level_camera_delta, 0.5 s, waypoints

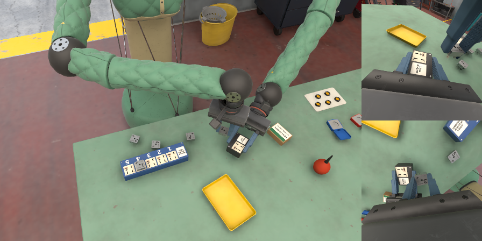R 143 725 477, 0 100 0, -93 0 38, 28. L 192 778 452, -55 33 -76, -81 0 58, 50. Camera 830, 0 82 58, 100 0 0

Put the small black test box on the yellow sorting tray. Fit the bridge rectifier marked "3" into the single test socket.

R485451423499560500472 L458466451500445500490
